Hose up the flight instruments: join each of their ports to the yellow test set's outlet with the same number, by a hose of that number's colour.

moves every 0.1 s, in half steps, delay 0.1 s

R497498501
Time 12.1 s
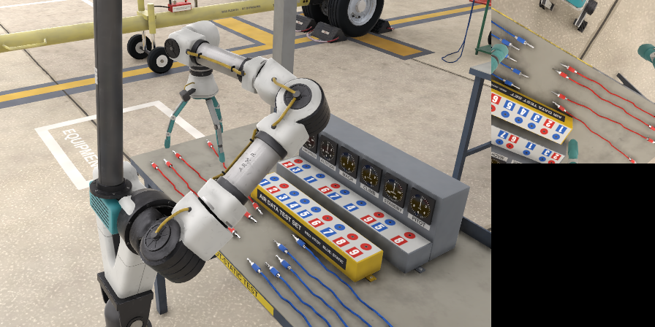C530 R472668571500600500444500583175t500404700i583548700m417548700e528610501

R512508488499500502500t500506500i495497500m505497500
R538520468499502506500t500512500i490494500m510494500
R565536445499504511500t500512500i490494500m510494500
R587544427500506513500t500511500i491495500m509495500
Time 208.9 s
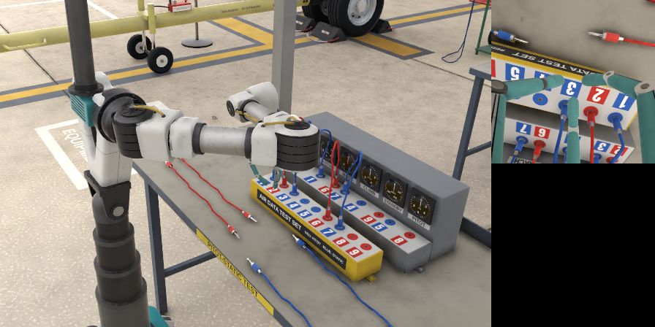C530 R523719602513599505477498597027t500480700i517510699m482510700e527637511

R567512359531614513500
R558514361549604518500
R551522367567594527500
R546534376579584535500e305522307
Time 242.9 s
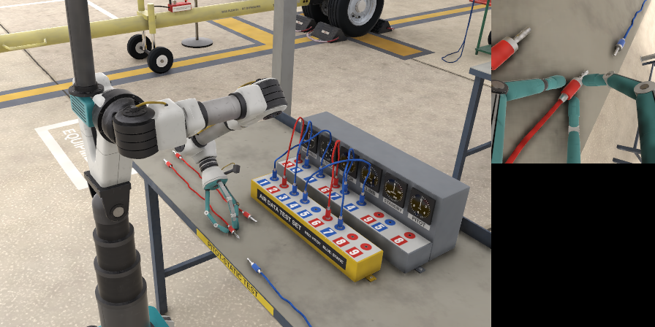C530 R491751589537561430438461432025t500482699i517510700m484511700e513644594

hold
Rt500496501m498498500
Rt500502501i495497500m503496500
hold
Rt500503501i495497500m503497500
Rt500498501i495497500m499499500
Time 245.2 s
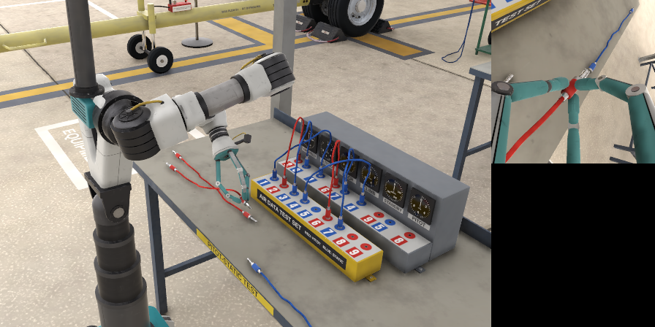C530 R501722592537562431436463433011t500487699i507505699m488508699e516620583

R568340489506514483500e466358429
R565344468510516480500e463364412
R559348440512520477500i496498499e465376391
R549356415512522477500e474398369
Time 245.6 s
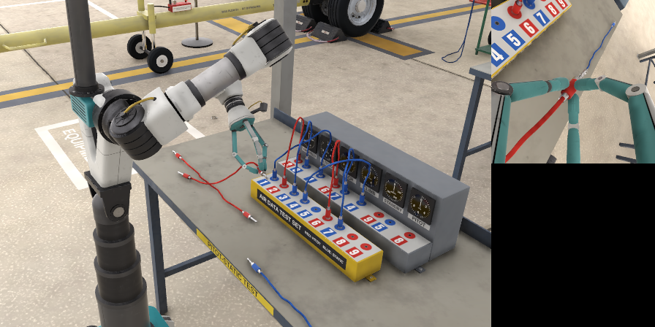C530 R513695591537562431428471437011t500487699i507505698m488508699e511595572

R543366396511522474500e475416352
R539372385511522474500e474432342
R535376379512524472500e468444335
R533378376513524473500e462458329
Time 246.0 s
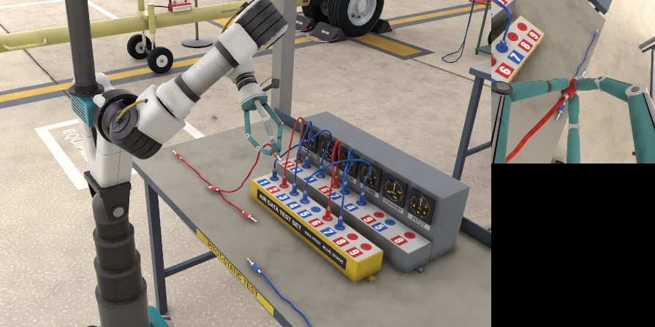C530 R522670573537562431417488446011t500487699i507505698m488508699e505577541

R532382373514526471500e457474329
R534384374515526470500e452488331
R539390372514530467500i497498499m509491496e439492340
R547406374518532464500e434500354
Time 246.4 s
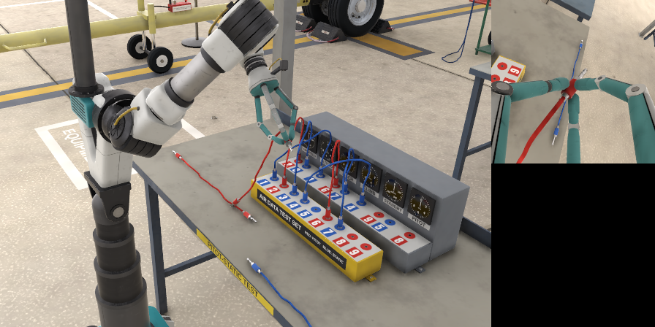C530 R527653554536562431410504457011t500488699i507505698m488508699e499573520

R563464395528536461500e471536370
R579528425538536459500e520584383
R588592463547532463500e566636399
R586628493552526472500e585674410
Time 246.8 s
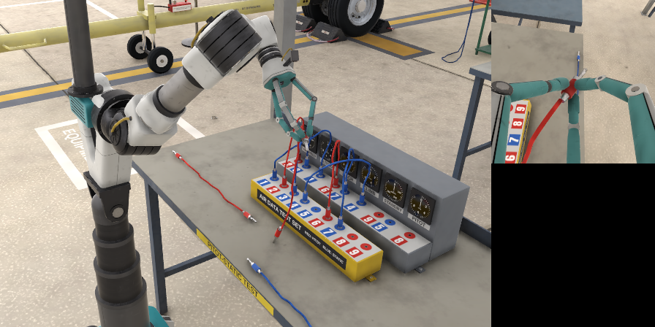C530 R537645536536565434407529477011t500488699i507504698m488508699e492577497

R576644513557520479500e578696418
R568646520560518483500e556698418
R565648521563514486500e527692419
R567646522565512490500e498676419
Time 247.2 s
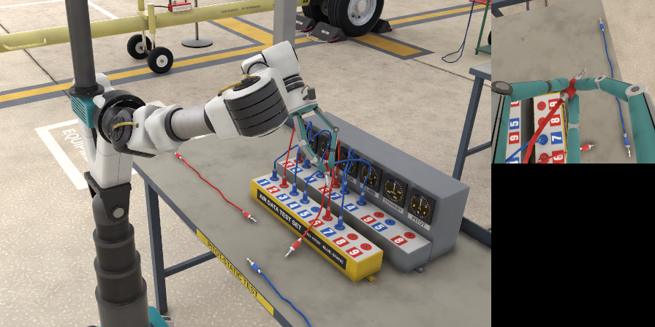C530 R551668537538578451410544502011t500488699i507504698m488508699e505606484

R573644525566508493500e478662422
R580640528567504495500m509490495e464636429
R590630538566500497500
R603616549565496499500
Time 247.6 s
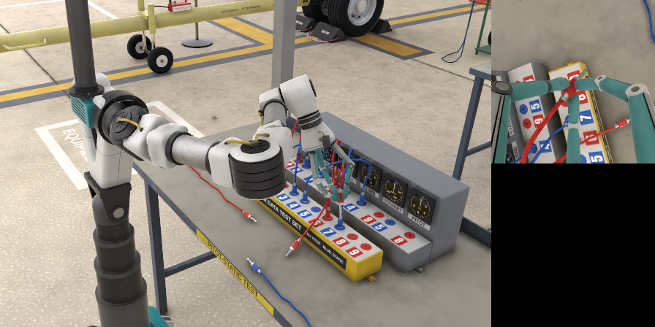C530 R564694543539590479413543524011t500487699i507504698m488508699e505632472

R617594565561494499500
R626574578556490499500
R631554592548490497500
R627540603542490496500
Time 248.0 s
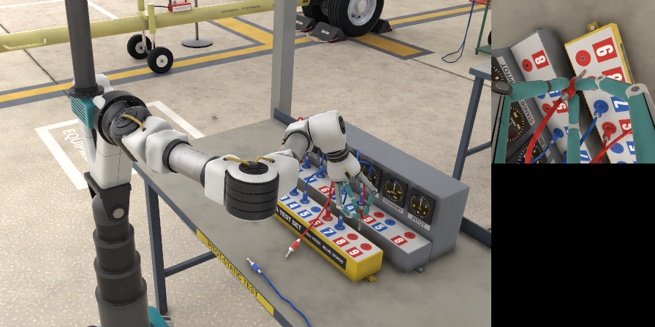C530 R582712554539591511413533536011t500487699i507504698m488508699e503639470

R601528620531492495500
R569522630521494497500
R534516629513496497500
R508514614
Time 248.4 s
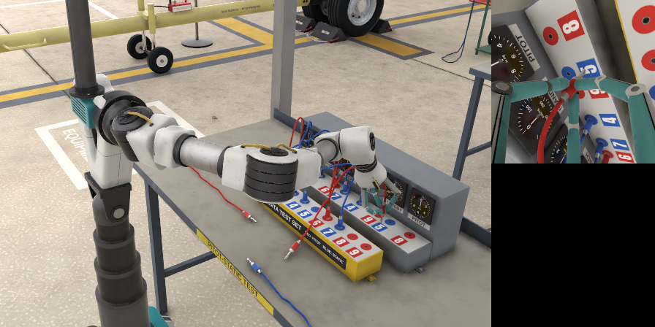C530 R601718572539587530411526538011t500487699i507504698m488508699e513636482

R497508574t500506499i494497498m508495498
R494502539t500504499i496498498m506496498
R496498513m506495498
Rt500505499
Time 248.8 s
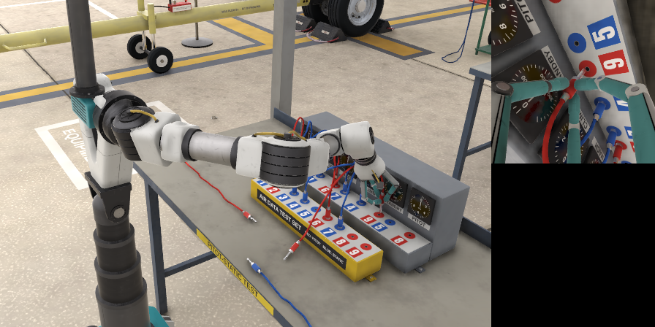C530 R602721587539586533411526538011t500487699i507504698m489509699e519635492

Ri496498499
hold
hold
R497506501505500503500
